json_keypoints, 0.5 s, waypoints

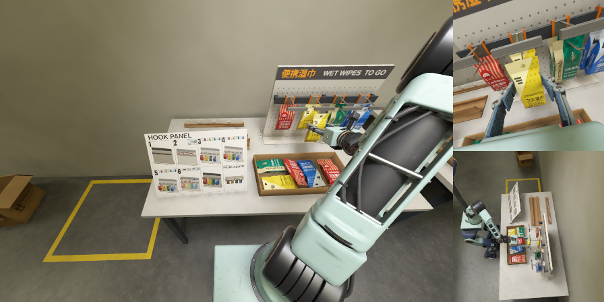R 576 -305 224, 90 0 -43, 0 -100 1, 66. Base. Camera -2 134 715, 66 -1 -75, -2 -100 0
{"arm": {"points": [467.6, -304.3, 275.4, 575.8, -261.9, 223.2, 575.8, -347.6, 224.0]}, "base": [0.0, 0.0, 0.000]}

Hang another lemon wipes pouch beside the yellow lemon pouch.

{"arm": {"points": [504.1, -302.9, 264.8, 614.4, -261.9, 216.5, 613.7, -346.6, 217.2]}}
